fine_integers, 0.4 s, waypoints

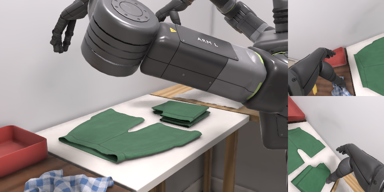R 438 -231 285, 0 0 -100, 100 0 0, 96, tips 15 -12 123, 21 106 124, 4 106 125, -13 107 122, -28 104 102. L 527 163 299, 0 -1 -100, -100 0 0, 96, tips 15 12 123, 21 -106 124, 4 -106 125, -13 -107 122, -28 -104 102. Base. Camera 86 875 408, 35 -89 -27, -93 -36 -1
43788,-23071,28521,22190,22192,-47,9600,1496,-1201,12307,2113,10563,12425,395,10631,12533,-1254,10666,12163,-2814,10435,10224,52699,16326,29857,22204,-22180,67,9600,1508,1201,12308,2107,-10565,12424,401,-10619,12530,-1251,-10691,12154,-2811,-10437,10222,0,0,0

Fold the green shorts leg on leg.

44182,-23709,28206,22244,22241,-20,9600,1492,-1200,12307,2112,10562,12425,393,10631,12533,-1256,10666,12164,-2815,10434,10224,53099,15668,29737,22210,-22196,-60,9600,1508,1201,12308,2107,-10565,12424,401,-10619,12530,-1251,-10691,12154,-2811,-10438,10222,2773,-2403,-1558
